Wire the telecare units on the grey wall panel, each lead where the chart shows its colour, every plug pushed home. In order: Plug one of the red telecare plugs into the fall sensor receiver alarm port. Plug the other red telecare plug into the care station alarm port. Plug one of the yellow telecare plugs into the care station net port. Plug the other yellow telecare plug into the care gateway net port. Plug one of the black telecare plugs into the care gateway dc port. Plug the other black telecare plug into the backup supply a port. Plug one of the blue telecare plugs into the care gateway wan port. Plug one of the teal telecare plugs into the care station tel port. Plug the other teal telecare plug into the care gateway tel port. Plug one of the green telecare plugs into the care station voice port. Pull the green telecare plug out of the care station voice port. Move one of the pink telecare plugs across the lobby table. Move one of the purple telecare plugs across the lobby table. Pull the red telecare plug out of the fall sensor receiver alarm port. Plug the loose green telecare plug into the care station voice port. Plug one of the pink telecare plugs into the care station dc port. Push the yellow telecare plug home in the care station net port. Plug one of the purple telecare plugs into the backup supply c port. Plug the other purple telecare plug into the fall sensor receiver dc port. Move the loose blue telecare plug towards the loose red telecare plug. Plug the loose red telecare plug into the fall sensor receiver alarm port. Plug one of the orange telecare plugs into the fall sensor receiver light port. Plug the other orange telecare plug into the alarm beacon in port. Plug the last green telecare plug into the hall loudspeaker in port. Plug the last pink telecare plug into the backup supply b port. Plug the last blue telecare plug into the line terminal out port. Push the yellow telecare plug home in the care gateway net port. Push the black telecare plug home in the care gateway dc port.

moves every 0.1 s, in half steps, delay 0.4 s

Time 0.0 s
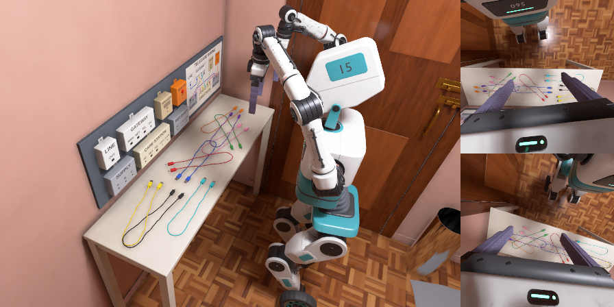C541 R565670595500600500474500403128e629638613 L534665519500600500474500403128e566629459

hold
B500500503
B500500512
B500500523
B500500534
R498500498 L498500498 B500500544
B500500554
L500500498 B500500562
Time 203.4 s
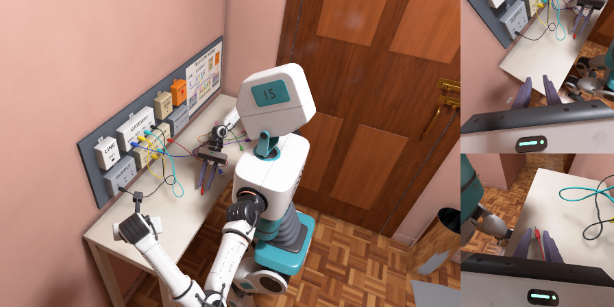C541 R484767502473568432407500536031e552690598 L440720408485581557597500525031e498718344

R502482555512534490500e542488504
R502480555512534488500e536500505
R504480556512534488500e529508506
R504480556510534488500e522500500
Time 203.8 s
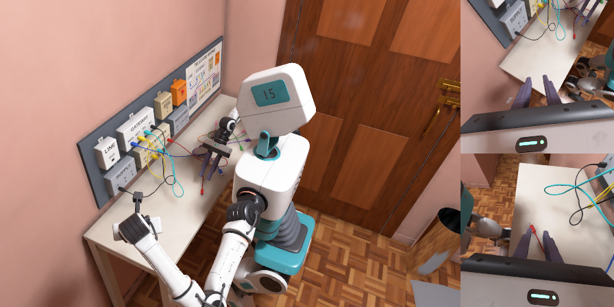C541 R485761512462575446418500558031e561680597 L440720408485581557597500525031e498718344

R501482557511534486500e516490499
R501480557511534486500e511492498
R504480556509534485500e508496500
R504482556507534485500e505490497
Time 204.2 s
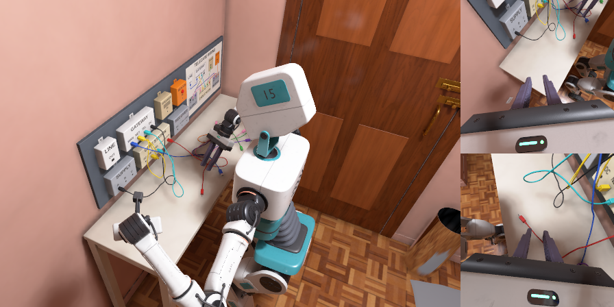C541 R486756524456582464436500577031e569681598 L440720408485581557597500525031e498718344

R504484556507534485500e503484494
R506484554505534487500e507484493
R510488553504534491500
R513494549503536494500
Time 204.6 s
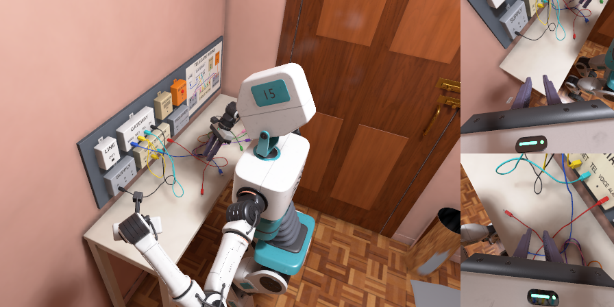C541 R486752537458589481459500591031e571679598 L440720408485581557597500525031e498718344

R516498546501538496500
R518498544500538498500e521520508
R520498546500538498500
R518500546500536498500
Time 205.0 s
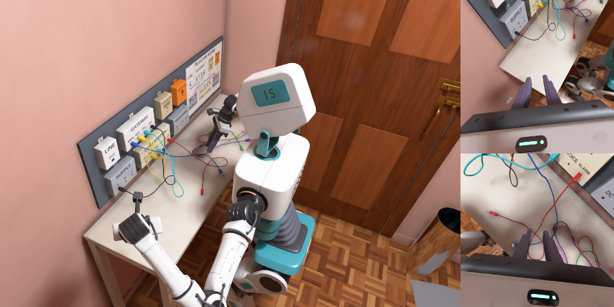C541 R488749549463593494484500599031e574678597 L440720408485581557597500525031e498718344

R518500544502536498500
R518500542502538498500
R520498545500538500500
R520498545500538500500e513522507
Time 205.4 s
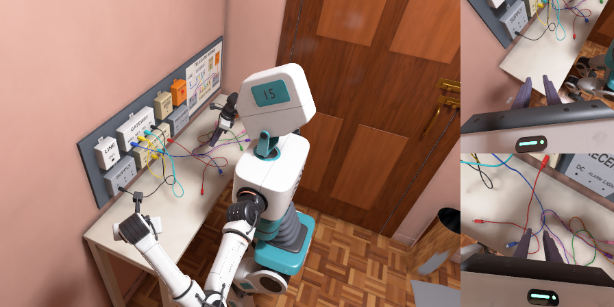C541 R492748559464593504513501599031e579682598 L440720408485581557597500525031e498718344

R520500545500538498500e509518506
R520500545500536498500
R520498545500536498500
R520498545500538498500
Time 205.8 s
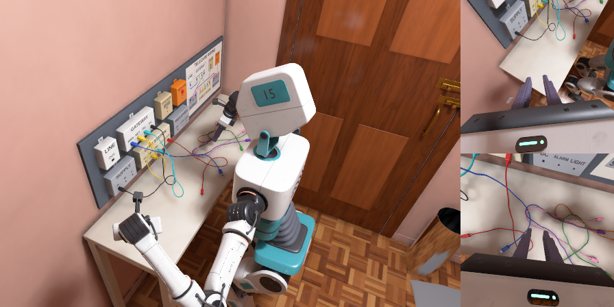C541 R496748567466593513538501593031e582683599 L440720408485581557597500525031e498718344

R520500543500538498500
R520500543500538498500
R520498545500538500500
R522500543500536500500
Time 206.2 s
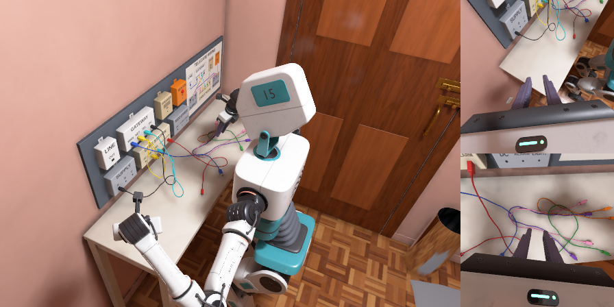C541 R500748577472594521562500578031e585687599 L440720408485581557597500525031e498718344

R523500541502536500500
R525500539502538498500
R527502538504538499500
R532506535508536501500
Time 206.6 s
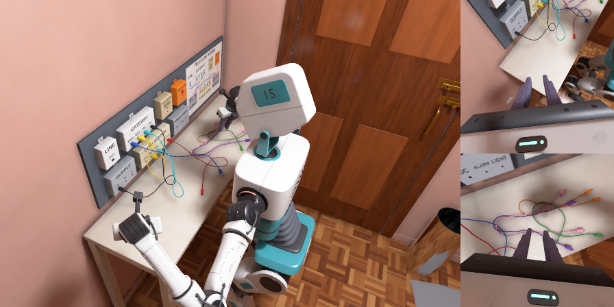C541 R505748588481594528584501554031e587689600 L440720408485581557597500525031e498718344

R534508533510536502500
R535508531510536502500
R535508529510536500500
R537506529510536500500
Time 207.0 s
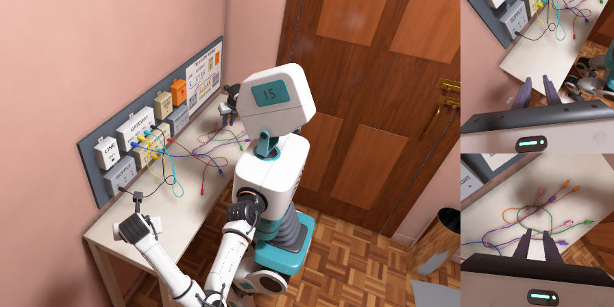C541 R511748597490593535596500528031e589691600 L440720408485581557597500525031e498718344

R535506531511536498500
R535508531511536498500
R535508529511536498500
R538508527511536498500
